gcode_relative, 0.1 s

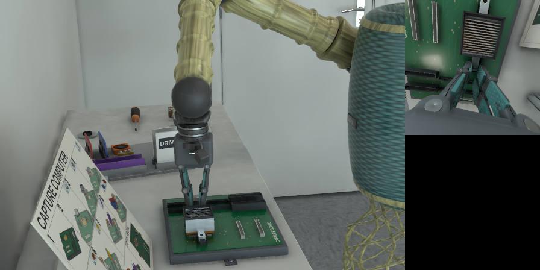R 642 257 61, 0 1 -100, 99 -16 0, 14. Camera 767 1522 626, -11 -94 -31, -99 12 -3

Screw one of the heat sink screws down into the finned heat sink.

G91 G1 X3.2 Y0.2 Z0.2 A-0.1 B-0.2 C11.4 S14.5
